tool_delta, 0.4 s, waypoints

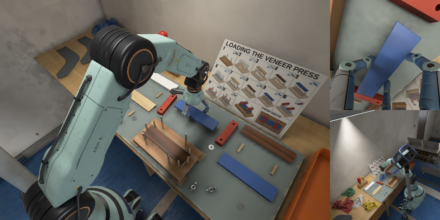R 81 678 510, 0 100 0, 67 0 74, 82, tips 0 -34 147, 46 33 146, -46 33 146. Base. Camera 741, -6 79 61, 100 7 0

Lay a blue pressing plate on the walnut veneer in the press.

R500393383500500500485t500514496i499493500m500493500 B500500500
